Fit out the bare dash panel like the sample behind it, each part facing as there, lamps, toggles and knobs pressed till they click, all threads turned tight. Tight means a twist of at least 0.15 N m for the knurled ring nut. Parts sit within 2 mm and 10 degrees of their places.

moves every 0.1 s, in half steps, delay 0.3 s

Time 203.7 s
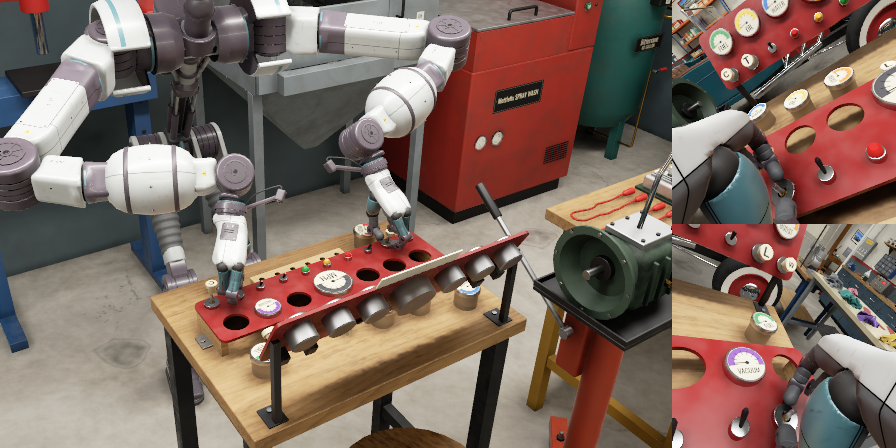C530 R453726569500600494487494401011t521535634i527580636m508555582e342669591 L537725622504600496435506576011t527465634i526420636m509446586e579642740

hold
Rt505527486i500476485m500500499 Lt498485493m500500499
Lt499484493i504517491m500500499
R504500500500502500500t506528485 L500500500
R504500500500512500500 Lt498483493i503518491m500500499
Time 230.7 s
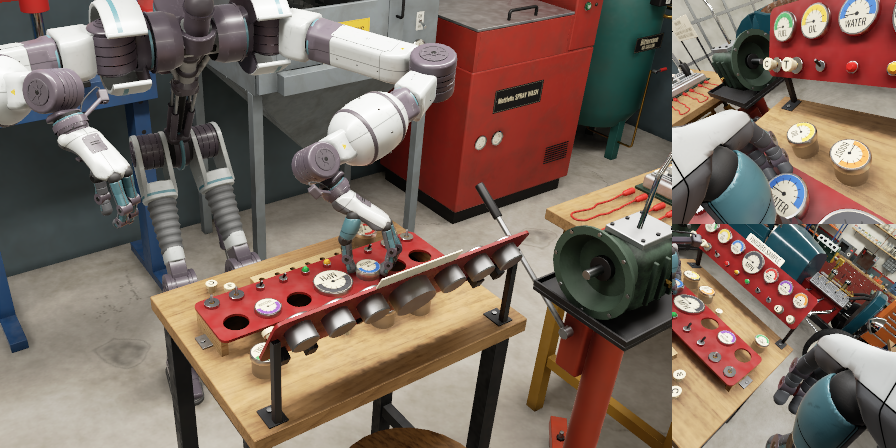C530 R397676569501600500573499432035t521530653i533586655m509586654e272638630 L524720593502597475400502501050t522478653i534407655m509407654e564647695

Lt500500499i500499500m500498500
Lt500502500i500497500m500496501
Lt500506501i500493500m500491501
Lm500490501
Lt500503500m500491501
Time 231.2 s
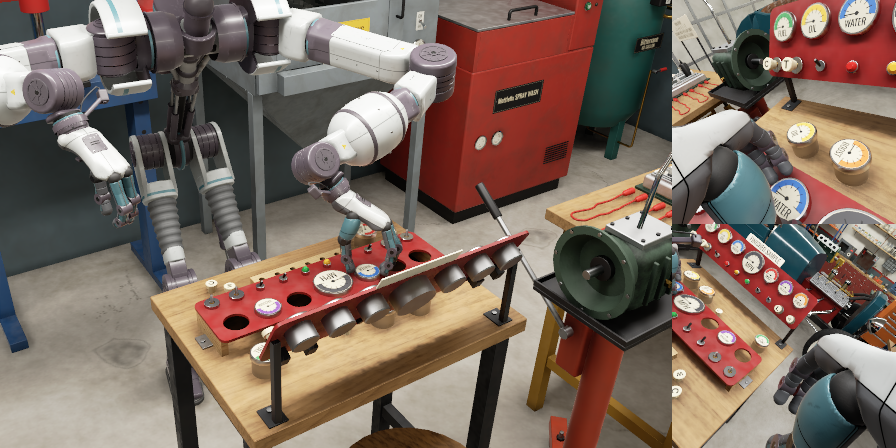C530 R397676569501600500573499432035t521530653i533586655m509586654e272638630 L524720593502597475400502501054t522480653i534405655m509406654e564647695

Lm500494501
Lm500495500
L502498499500502500500m500497500
L504484499500508500500
L509470496501516502500m499501500
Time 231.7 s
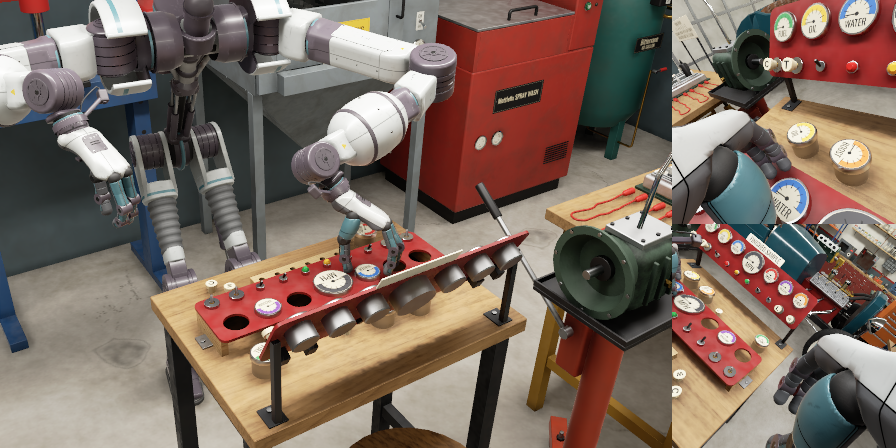C530 R397676569501600500573499432035t521530653i533586655m509586654e272638630 L524720593502597475400502501066t521485653i534399655m509397655e564647695

L520470490504538500500m500504500
L529482486508558499500m500504500e529470557
L535490484507570497500e530472565
L534494482506574498500e529476568
L534496482506574498500e526484565
